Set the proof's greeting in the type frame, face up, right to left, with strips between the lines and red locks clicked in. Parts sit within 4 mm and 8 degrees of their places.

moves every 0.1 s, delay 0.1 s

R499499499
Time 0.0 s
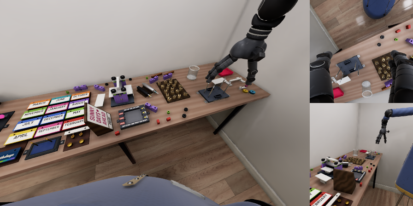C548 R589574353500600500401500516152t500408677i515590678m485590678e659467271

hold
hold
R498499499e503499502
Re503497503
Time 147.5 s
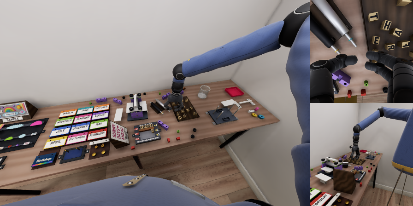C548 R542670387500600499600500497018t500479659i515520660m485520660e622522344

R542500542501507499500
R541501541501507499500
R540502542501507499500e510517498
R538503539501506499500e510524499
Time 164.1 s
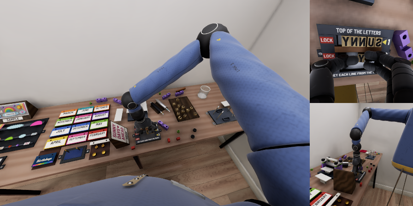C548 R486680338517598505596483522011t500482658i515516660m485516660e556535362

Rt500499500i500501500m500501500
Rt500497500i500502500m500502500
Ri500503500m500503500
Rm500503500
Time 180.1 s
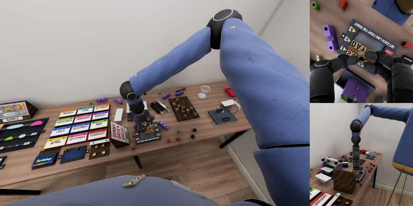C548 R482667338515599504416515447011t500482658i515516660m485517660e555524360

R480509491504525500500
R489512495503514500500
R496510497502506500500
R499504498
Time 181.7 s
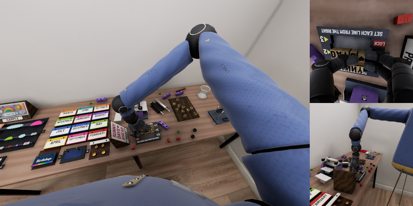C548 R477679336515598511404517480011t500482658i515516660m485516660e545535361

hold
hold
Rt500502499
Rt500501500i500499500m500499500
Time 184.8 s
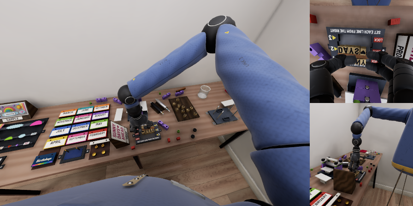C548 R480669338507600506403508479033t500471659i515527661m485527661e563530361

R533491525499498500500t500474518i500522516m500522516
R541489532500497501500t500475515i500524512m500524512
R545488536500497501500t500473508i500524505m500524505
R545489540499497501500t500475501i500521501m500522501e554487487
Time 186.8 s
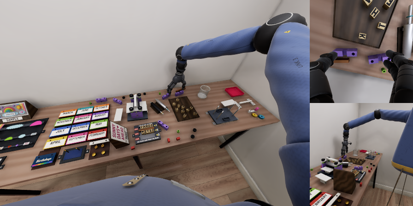C548 R554664442499600502409500458131t500422677i515576678m485576678e605529352

R524502536501498500500
R523503535501498500500e484527509
R524505532501498500500e483530509
R521511528501498500500e476528510
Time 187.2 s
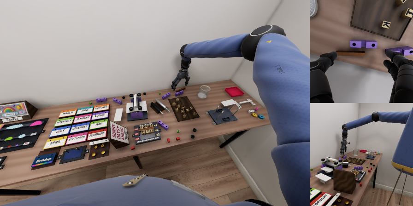C548 R564666456498600502411499455131t500422677i515576678m485576678e599538356

R516514523e476533509
R508516512501499499500e483533507
R502517503e488527505
R499508500
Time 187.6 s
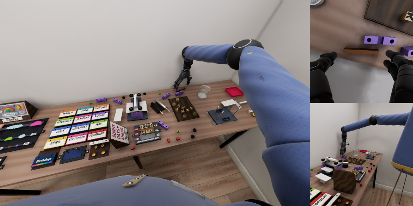C549 R569673463498600502412499453131t500422677i515576678m485576678e593549358

hold
hold
hold
hold
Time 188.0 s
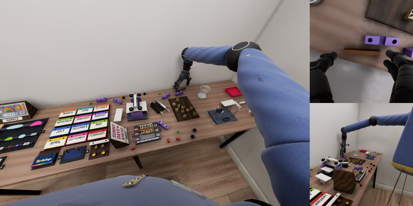C548 R569674463498600503412500453131t500422677i515576678m485576678e593549358

hold
R498498498
hold
hold
hold
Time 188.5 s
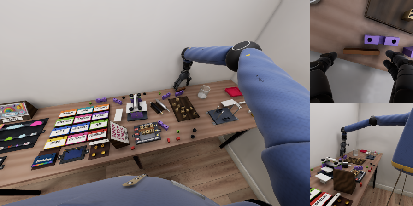C548 R569674463498600503412500453131t500422677i515576678m485576678e593549358

R499504499499500500500
R499508499498499499500
R499510499
R500508499
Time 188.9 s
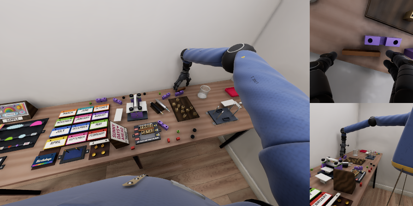C548 R569677463499600501412500452131t500422677i515576678m485576678e589552359

R500509498
R499508498
R499507498
R499505499
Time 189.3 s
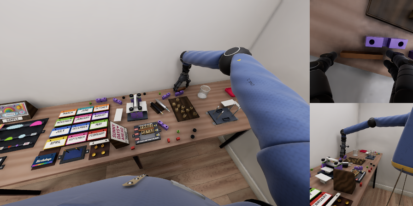C548 R569682463499600501412500453131t500422677i515576678m485576678e588555359

R499503498
hold
R499498498
hold
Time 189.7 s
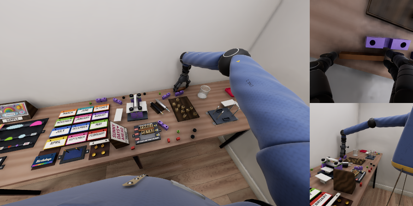C548 R569683463499600501412500452131t500422677i515576678m485576678e588556359

hold
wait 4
R500498498t500506500i500495500m500495500
hold
Rt500505500i500495500m500495500
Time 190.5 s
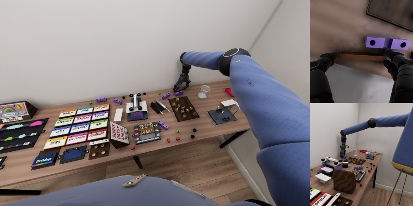C548 R569683463499600501412500452123t500427677i515572678m485572678e588556359

Ri500495500m500495500
Ri500495500m500495500
Rt500502500i500495500m500495500
Rt500503500i500495500m500495500
Rt500499500i500499500m500499500
Rt500503501i500498501m500498501
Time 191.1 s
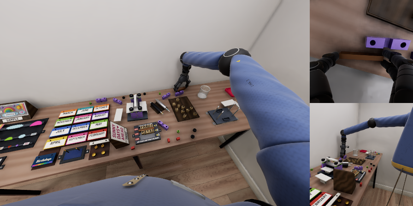C548 R569682463499600501412500452114t500430677i515566678m485566678e588556359

Rt500507501i500496501m500496501
Rt500509501i500494501m500494501
hold
Rt500509501i500492500m500493500
hold
R499495498
R499488498
R499480498
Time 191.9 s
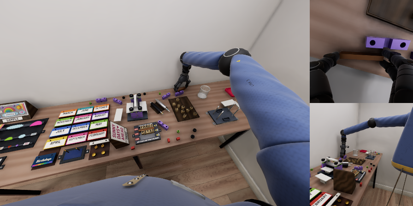C548 R569681463499600501412500452112t500430677i515566678m485564678e589554359

R499473498
R494471489
R485472475500501500500
R476477462500502500500
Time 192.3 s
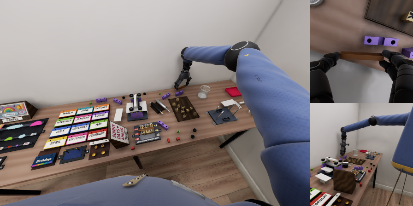C548 R567670460499600502412500453111t500430677i515566678m485563678e598544356

R471484454500503500500e531482488
R468489450500503501500e528485488
R465490448500503501500
R466491448500503501500
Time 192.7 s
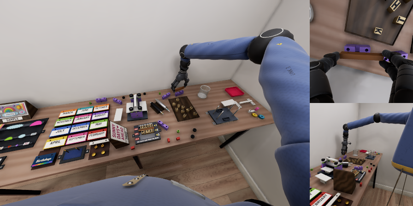C548 R555663440499600504410501457111t500430677i515566678m485563678e612535351

R466493447500503501500
R467494448500503501500e512497494
R465496448500503501500
R465497448500503501500
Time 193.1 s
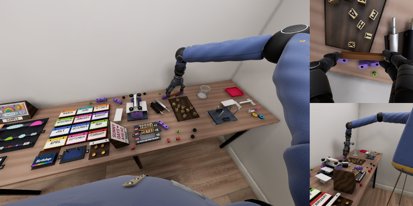C548 R540660417499600506408501461111t500431677i515566678m485563678e619533347

R466499448500502501500
R465500447500502501500e499502501
R465500447500503501500e495502503
R466500447500503500500e492505505
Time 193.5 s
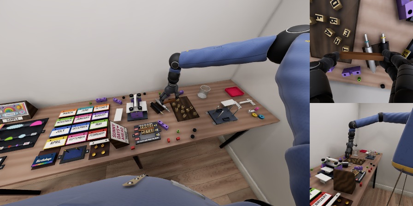C548 R526660394498600508406501465111t500431677i515566678m485563678e619533348

R466502447500503500500e488508507
R466503448500503501500e484507508
R465504448500503501500e479508510
R466505448501503501500e475509511
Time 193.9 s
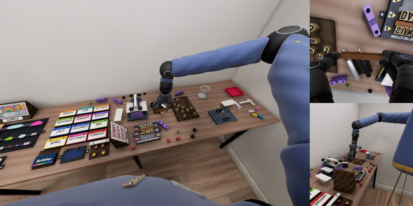C548 R512661371498600510405501470111t500431677i515566678m485563678e611536352

R467507449501502501500e473510511
R467508449500502501500e467511512
R466508449500503500500e455495514
R468509452501503500500e451490513
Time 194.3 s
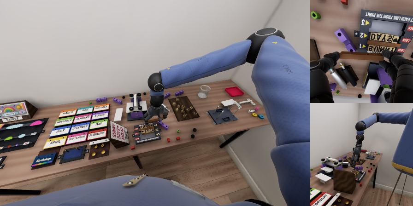C548 R497665348497599511404500474111t500431677i515566678m485563678e593537358

R472511457501502501500e457503509
R480512468500501501500
R489512483
R496510493
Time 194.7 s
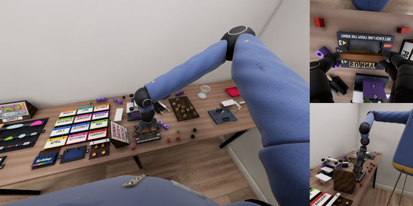C548 R488670332497599513403500477111t500431677i515566678m485563678e579539361

hold
hold
hold
hold
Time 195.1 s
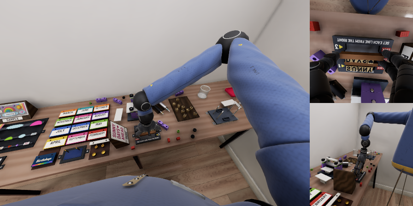C548 R487672331497599513403500476111t500431677i515566678m485563678e577541361

hold
hold
R499500501
hold
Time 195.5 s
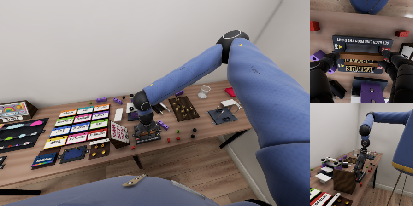C548 R487672331497599512403500476111t500431677i515566678m485563678e578541361

hold
hold
R498503498501501500500
R497506498
R496507500501501500500
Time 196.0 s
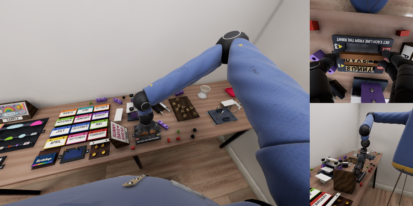C548 R487674331497599513403500477111t500431677i515566678m485563678e577542361

R496506501
R497503502500501500500
R498499503500501501500
R500499502500500503500
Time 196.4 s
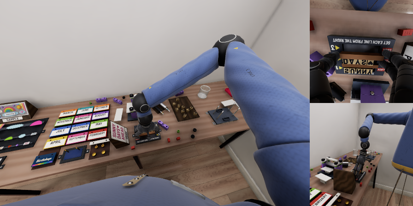C548 R486676332496599514402499479111t500431677i515566678m485563678e577544361

R501500500499500504500
R501500499i500491501m500497500
R501500500
hold
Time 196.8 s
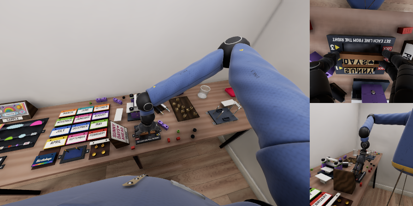C548 R486676333493599513402495479111t500431677i515566678m485563678e582546361

R499499499500500499500
R499500499501500497500
R498501499502500495500
R498501498
